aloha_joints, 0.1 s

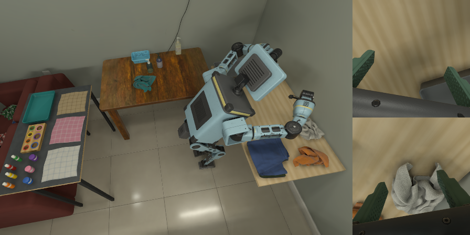R joints 127 17 -88 69 88 -91 92, 640 -97 970, 15 0 -99, 64 76 10, 77. L joints 141 45 -86 98 107 -106 111, 502 243 1072, 1 0 -100, -82 57 -1, 109. Torso joints 365. Base. Camera -396 -784 2207, 6 55 -83, 99 -17 -4
[2.455, 0.791, -1.503, 1.708, 1.868, -1.845, 1.932, 0.99, 2.220, 0.297, -1.528, 1.198, 1.534, -1.590, 1.603, 0.70, 0.365, 0.000, 0.000, 0.000]

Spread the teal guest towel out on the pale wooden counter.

[2.455, 0.789, -1.503, 1.708, 1.868, -1.846, 1.934, 0.99, 2.220, 0.300, -1.527, 1.200, 1.534, -1.589, 1.603, 0.70, 0.365, 0.008, 0.015, -0.001]
